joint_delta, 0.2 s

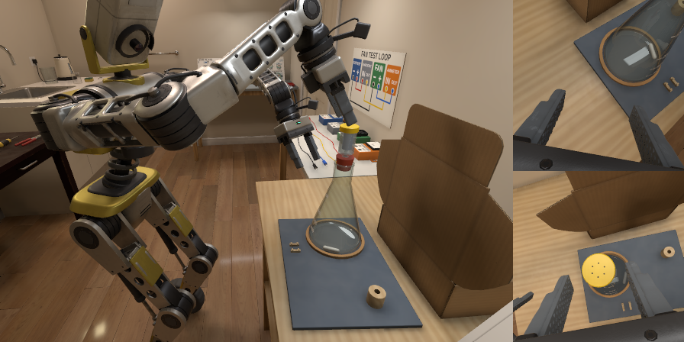R joints 98 16 -63 67 -112 95 32, 610 -82 339, 48 12 -87, 24 -97 0, 58. L joints 100 36 -102 102 76 -53 -141, 538 64 165, 47 -33 -82, -56 -83 1, 70. Torso joints 377. Camera 555 -665 489, -20 87 -45, 98 22 -2

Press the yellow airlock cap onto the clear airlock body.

R487571521639519534559522 L500499500500500500500500
